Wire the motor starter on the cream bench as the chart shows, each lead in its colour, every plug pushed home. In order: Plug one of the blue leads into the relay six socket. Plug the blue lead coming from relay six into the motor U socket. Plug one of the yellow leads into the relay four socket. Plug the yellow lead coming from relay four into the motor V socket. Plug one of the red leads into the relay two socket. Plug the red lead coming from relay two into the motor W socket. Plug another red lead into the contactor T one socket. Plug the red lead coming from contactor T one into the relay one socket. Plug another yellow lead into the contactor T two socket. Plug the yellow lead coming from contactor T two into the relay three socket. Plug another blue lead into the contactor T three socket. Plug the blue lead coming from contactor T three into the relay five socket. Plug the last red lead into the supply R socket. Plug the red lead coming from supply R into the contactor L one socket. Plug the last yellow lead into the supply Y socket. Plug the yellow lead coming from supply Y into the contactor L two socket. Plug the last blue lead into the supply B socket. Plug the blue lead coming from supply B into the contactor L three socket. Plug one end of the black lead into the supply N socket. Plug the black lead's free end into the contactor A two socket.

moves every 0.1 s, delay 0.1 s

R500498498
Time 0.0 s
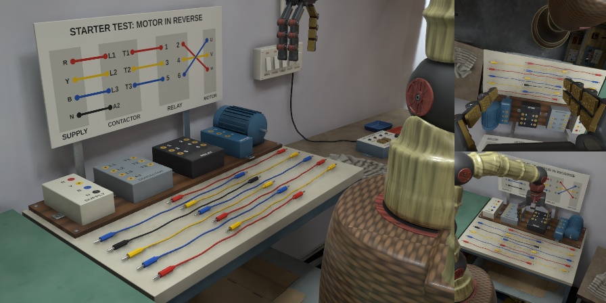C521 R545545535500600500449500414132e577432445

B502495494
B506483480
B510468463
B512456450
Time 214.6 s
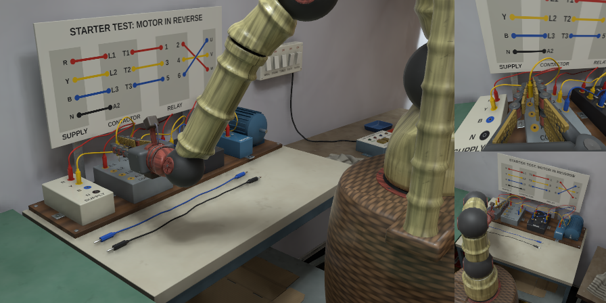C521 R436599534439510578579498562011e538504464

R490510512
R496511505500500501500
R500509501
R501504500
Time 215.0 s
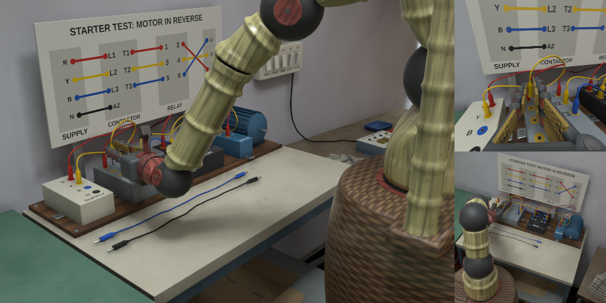C521 R432604538440507580580501560011e532512467

hold
hold
hold
R502500500
R502501500
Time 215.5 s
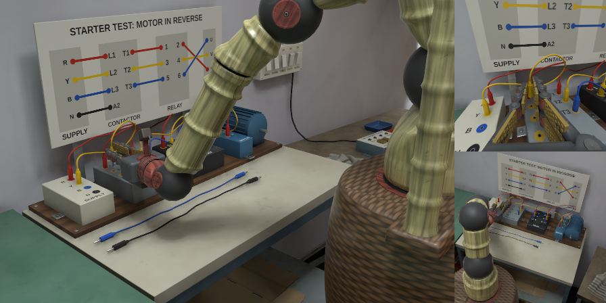C521 R432605538440507580580501560011e531513467

R502503500
R502505500
R502506500
R502505500
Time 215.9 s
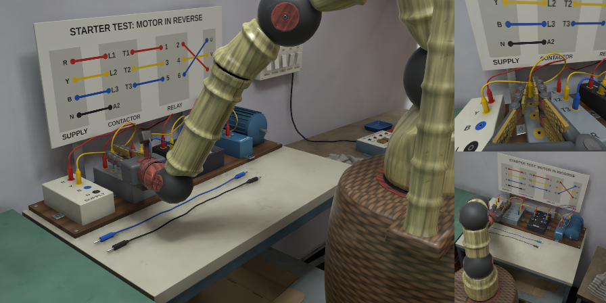C521 R432607538440507580580501560011e531515467

R502503500
R502503500
hold
hold
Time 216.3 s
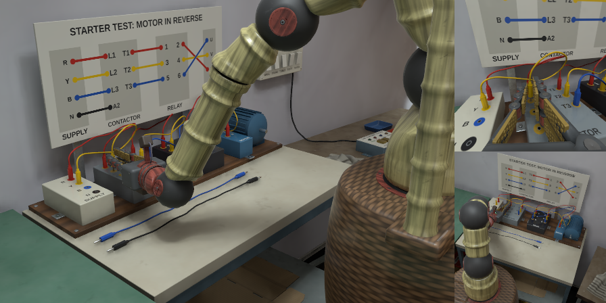C521 R432609538440506579580501560011e530517468

hold
R502502500
R502505500
R502506500499500499500
R503506500
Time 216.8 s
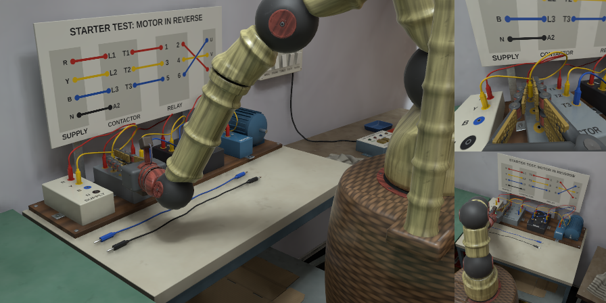C521 R432610538440506580580501560011e529518468

R503506500
R504508499498500498500
R504510499
R505511499
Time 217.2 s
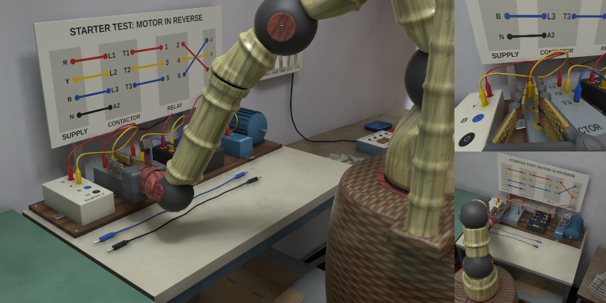C521 R432611538440506580580501560011e529519468

R506513499
R506511498497500497500
hold
hold
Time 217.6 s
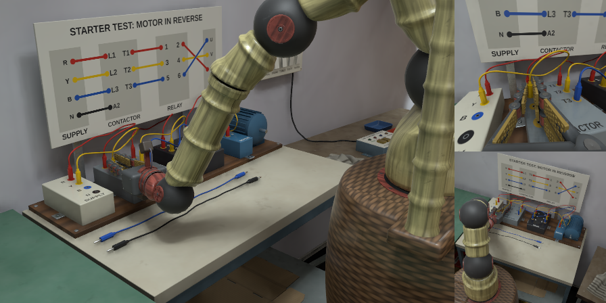C521 R432612538440507579580501560011e529519468

R504506499498500498500
R503502500499500499510
R502500500499500499508
hold
hold
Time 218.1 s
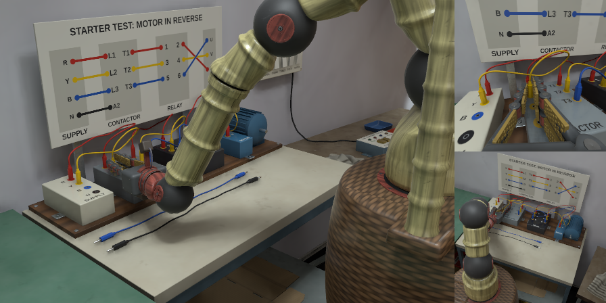C521 R432612538440507580580500560011e529519468

hold
hold
hold
hold
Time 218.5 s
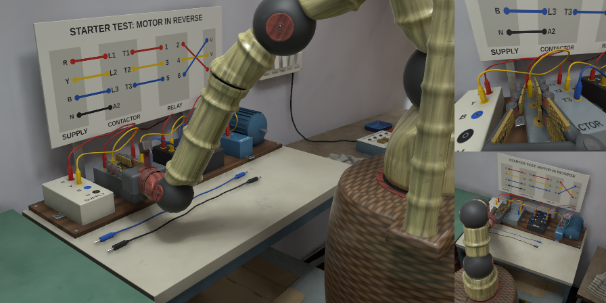C521 R432613538440508579580500560019e529519468

hold
R509495491
R516491481500499499500
R521484473503497494500
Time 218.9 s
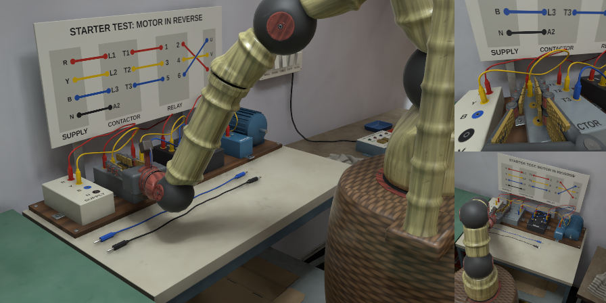C521 R433613537440508579580500560019e530518467

R521478472507495487500
R517477476514491478500
R512480481519487470500
R508484484522485466500
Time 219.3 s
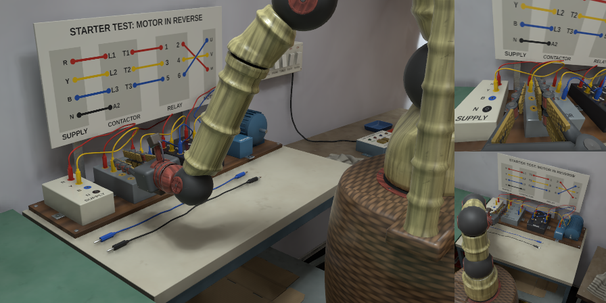C521 R441605525435512575573480566019e537506462

R506486484524483466500
R504489483525482467500
R503492482526481469500
R502495482527480470500
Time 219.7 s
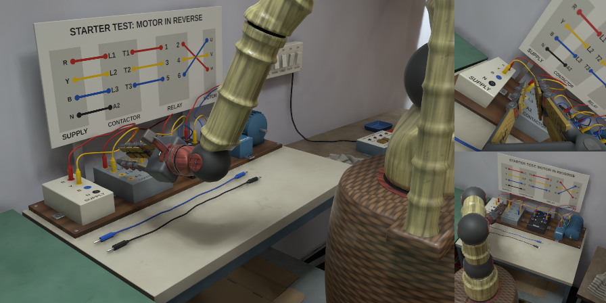C521 R444600518427523565534430563019e543492462

R502497483528479471500
R502498484528478472500
R502500485528478473500
R502500485529477475500
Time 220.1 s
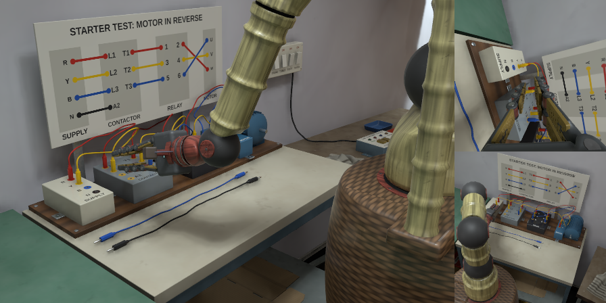C521 R444600511421532553483407531019e546484462

R502501486529476475500
R502501487529476476500
R502501488529475477500
R502501489529475478500
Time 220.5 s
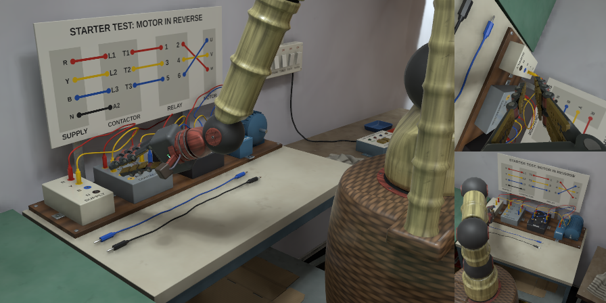C521 R444601505419542541447418480019e547478463

R502501490529474479500
R501500490528473478500
R501499491525473476500
R499497490515476471500
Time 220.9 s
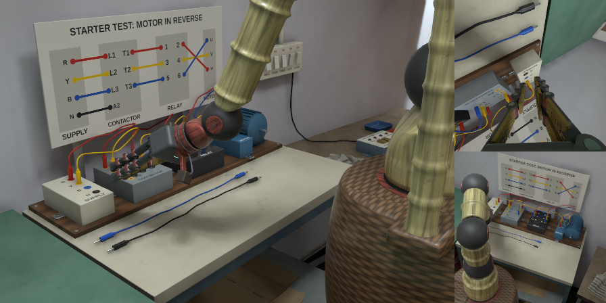C521 R444602500421554530443456430019e548473464

R499497488505481466500
R496495486498484465500
R495496485495486465500
R495497487499481469500
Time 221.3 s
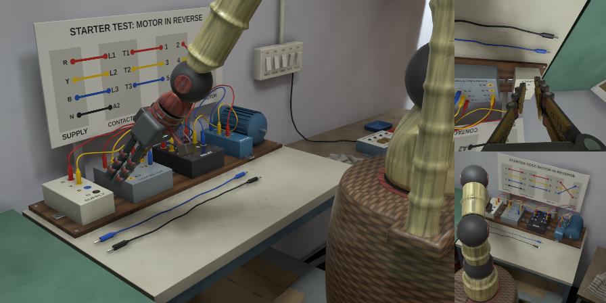C521 R443602495445582516457489410019e546464464

R496500487503471476500
R497504487505462483500
R496507488505458487500
R496511490504457489500
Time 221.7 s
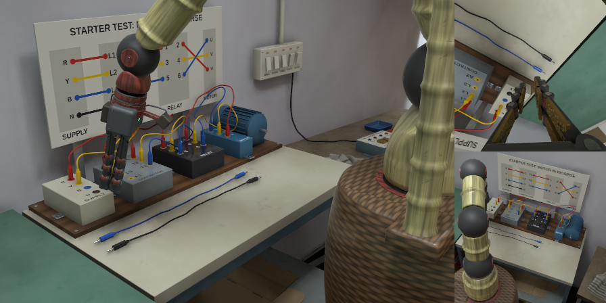C521 R441603490475597504494503400019e535466466

R495515492503457490500
R494520495501459492500
R496525498500462493500
R498526501499472495500
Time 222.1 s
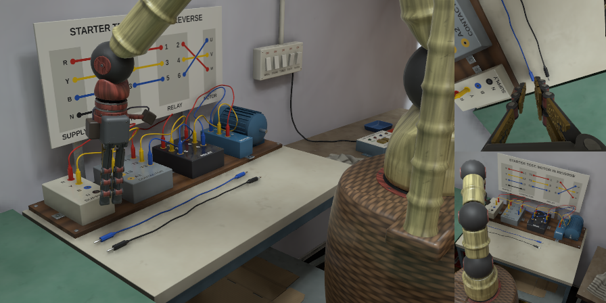C521 R438609486490599498554504416019e524473468

R500526501499486498500
R501523500
R503518499
R502511500
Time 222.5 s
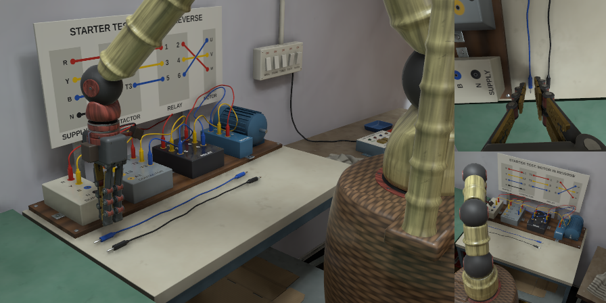C521 R437621486496600494574499433019e517482470

R501504500
hold
hold
hold
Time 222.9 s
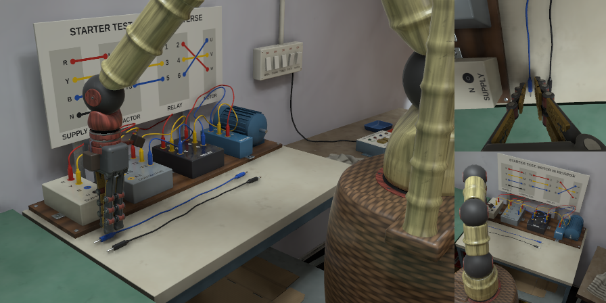C521 R437625486495600495574500433019e516484470

R502501500
R502504500501501501500
R502508500
R501509500
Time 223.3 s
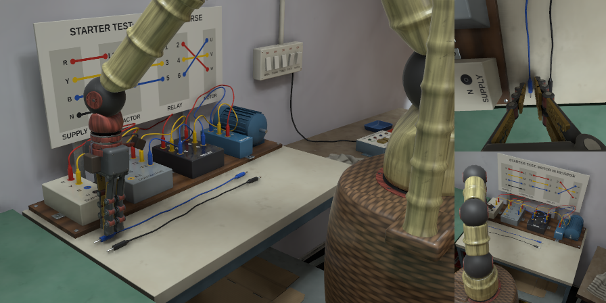C521 R438626486495600495574501432019e516484470

R501508500
R501506500
R502504500
R502502500
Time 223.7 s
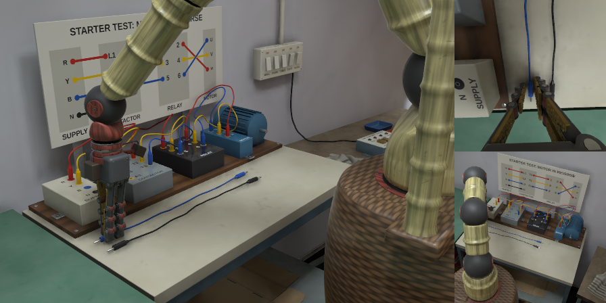C521 R437630486495600496573501432019e514487470

Re488500504
R502501500500500500481
hold
hold
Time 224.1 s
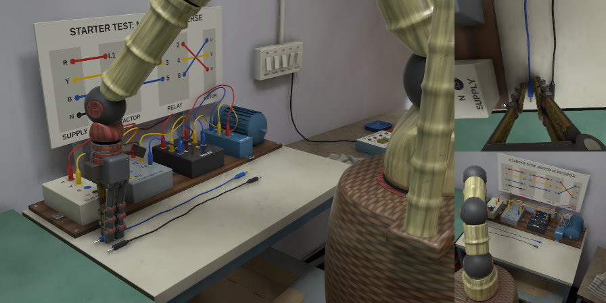C521 R437630486495600496573501432019e513486471

hold
hold
R501500501
hold
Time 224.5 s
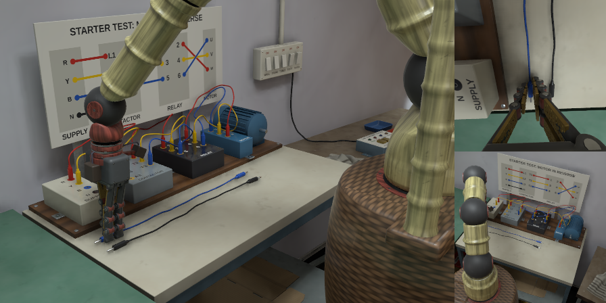C521 R438631486495600495573500432011e513486471

hold
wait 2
R501486500
R501472500501498499500
R500462500506492494500
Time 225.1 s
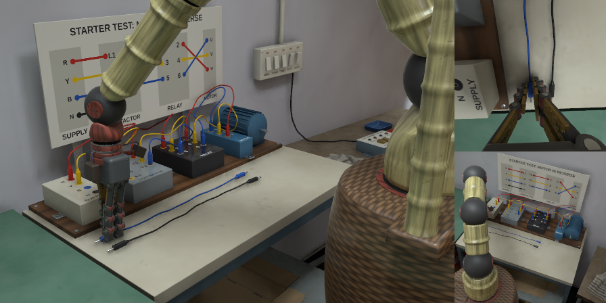C521 R437629486495600496573501432011e514485471

R499462500513486488500
R496465501519481485500
R495471503521478485500
R496476506522476488500
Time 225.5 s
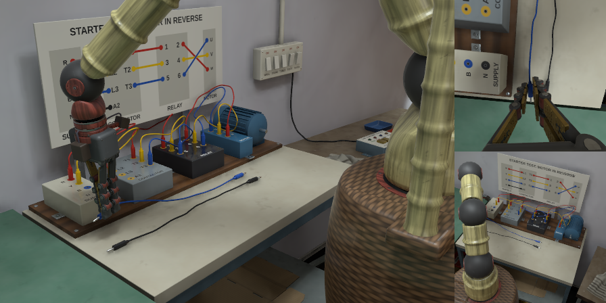C521 R436614487508599511585499447011e513480464

R498479508522475490500
R500480509523475492500
R500483510525475495500
R499486511526476498500
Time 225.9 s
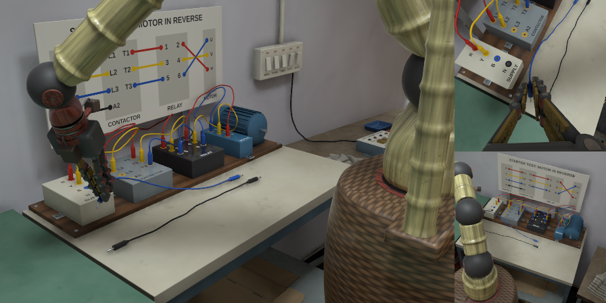C521 R435606489513588545598497479011e511481454

R499487512527477500500
R499489514527477502500
R498490515527477505500
R497492517526477508500
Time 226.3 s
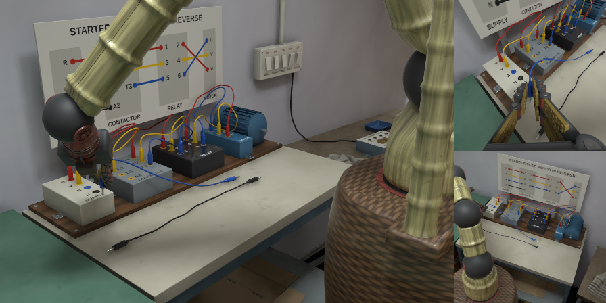C521 R434601495493565575599497512011e514481446

R495493518525477510500
R491495520525478511500
R486497522524479513500
R482501523519478513500
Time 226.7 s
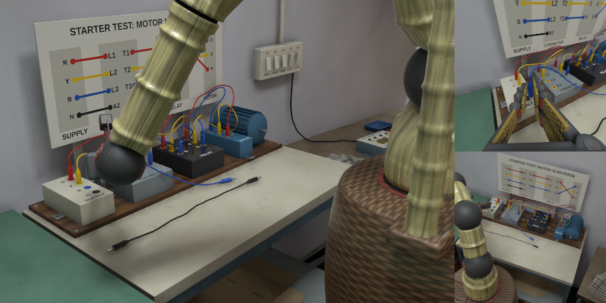C521 R431598503461532586591499542011e517488446

R482504522513478511500
R486507518507484507500
R490510513503492503500
R494511506501497501500
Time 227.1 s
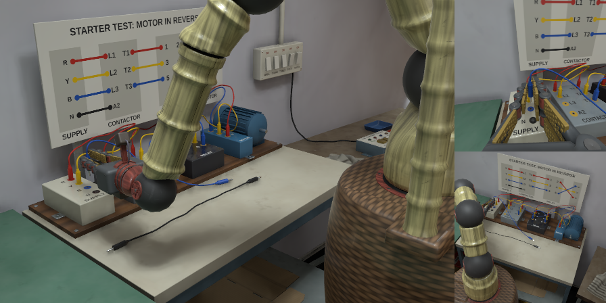C521 R424600512436508576576501565011e516501456

R499512502
R502507500
hold
hold
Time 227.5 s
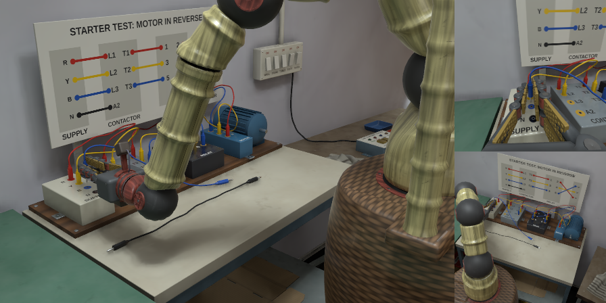C521 R422605514434507574575501567011e514506457

hold
hold
R501500500
R501501500
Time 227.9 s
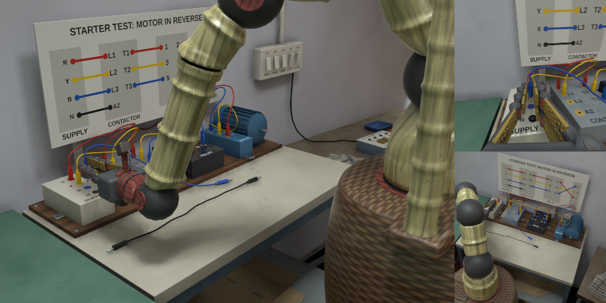C521 R422605514434507574575501567011e514506458

R501504500
R502505500
R502505500
R501504500
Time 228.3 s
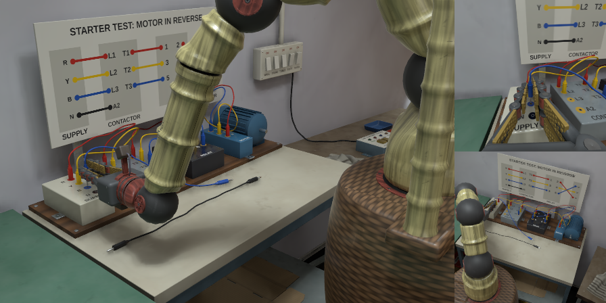C521 R422608514434507574575501567011e513507458

R501504500
R502503500
hold
hold
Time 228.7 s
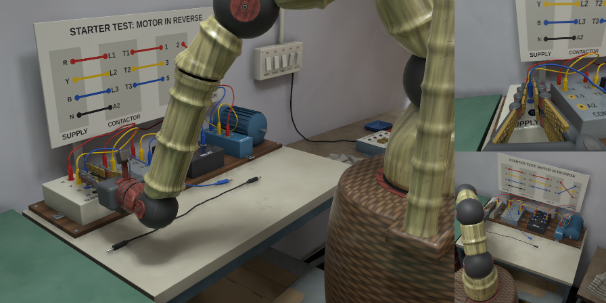C521 R422610514434506575575501566011e512510458

hold
R502502500
R502504500
R503506500
R503506500499500499500
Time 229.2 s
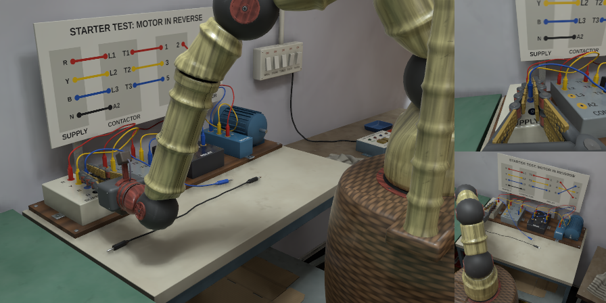C521 R422610514434506574575501567011e512511458

R504505499499500498500
R504507499
R505509499498500498500
R506511499
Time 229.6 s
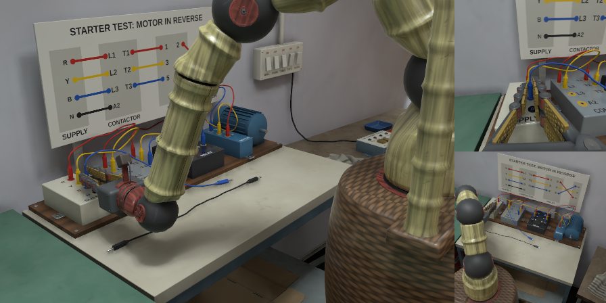C521 R422612514434506575575501567011e511512458

R506512499497500497500
R506510499
R507511499
hold
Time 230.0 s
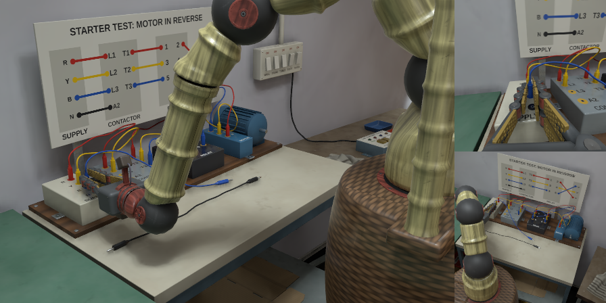C521 R422613514434507575575501566011e511512458

hold
R504505499498500497500
R502500500499500498510
R502499500499500499509
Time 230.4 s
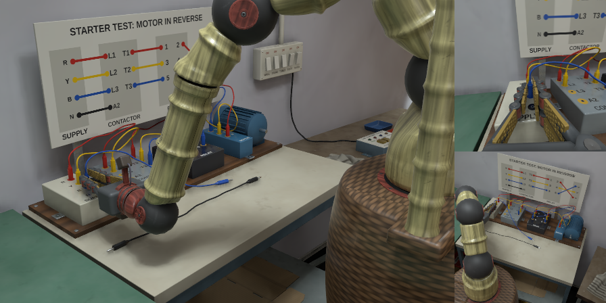C521 R422613514434507575575501566011e511513458

hold
hold
hold
hold
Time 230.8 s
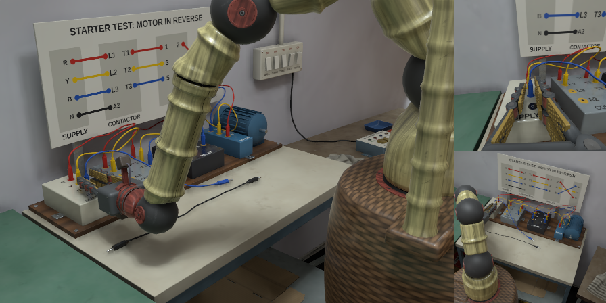C521 R422613514434508574575501566020e511512458

hold
hold
R510494491
R519489481
R526480472496504504500
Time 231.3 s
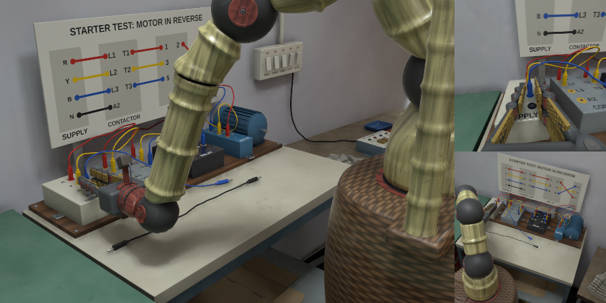C521 R423613513434508574575501566020e512511457

R530472471491510508500
R532469479484517513500
R534471491478521518500
R535479507475523522500
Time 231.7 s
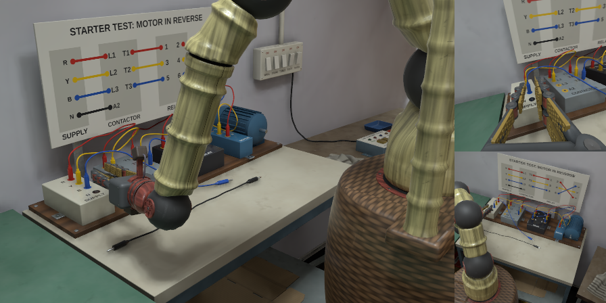C521 R435603502442512581581517556020e518499447

R537488518475524525500
R536494524475525526500
R534497523476526526500
R531498521477529526500
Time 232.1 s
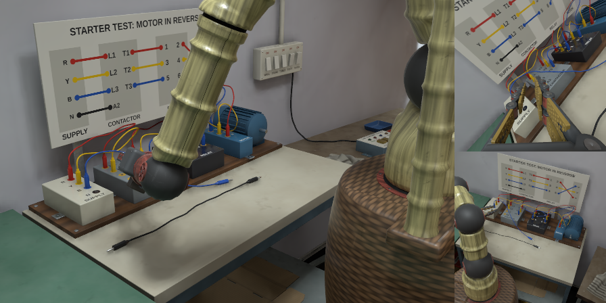C521 R449598507464527589580559514020e526487447

R528499519479532526500
R525499519481534526500
R524501518482535525500
R522500518484536525500
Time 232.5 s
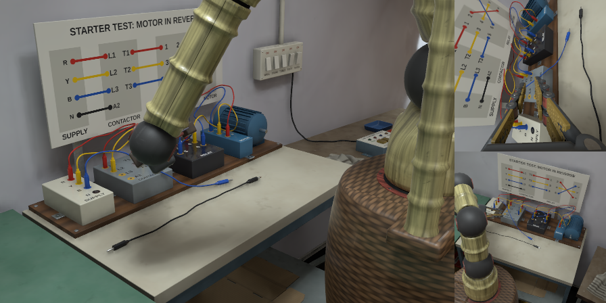C521 R461598515490545589547581464020e530482452

R522500517486537525500
R521500517487538525500
R519500516488538524500
R518500516490539524500
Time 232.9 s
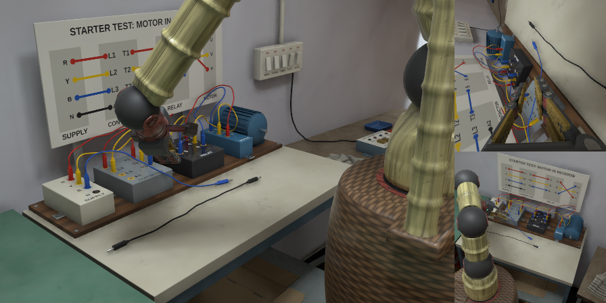C521 R470599522514564576489577437020e532478459

R518501516491540523500
R517500517493540522500
R516500517494540521500
R516500517494541519500
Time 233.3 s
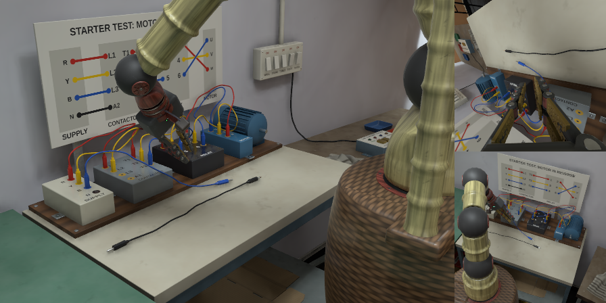C521 R476600529527580554432556452020e535476468

R515500517495542518500
R515501518497542517500
R515501519498542517500
R517501520498542516500
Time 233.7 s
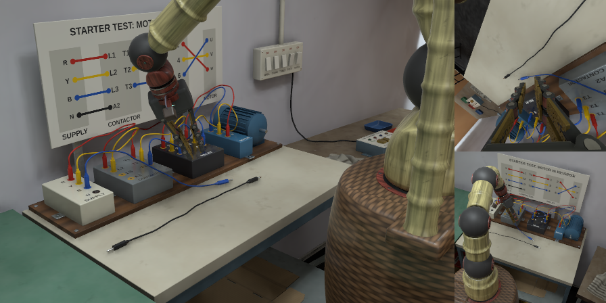C521 R482601536530590530405531502020e538475478

R519502522498542516500
R521505524498541516500
R522508525498539516500
R522514524499535514500
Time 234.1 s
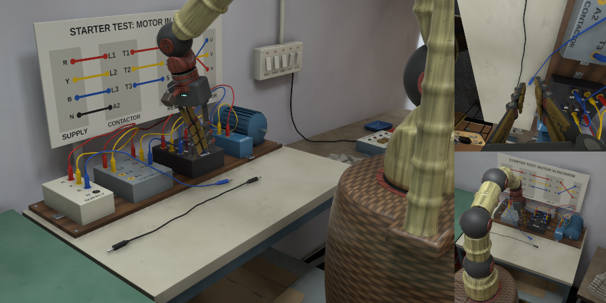C521 R489603546520597511419510558020e545474487

R520521520499530512500
R512525511499518507500
R504526504500506503500
R500522500
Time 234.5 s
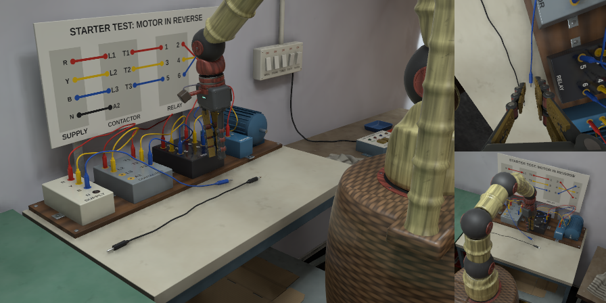C521 R497611554507600503450501586020e551477493

R500516499
R501508498
hold
hold
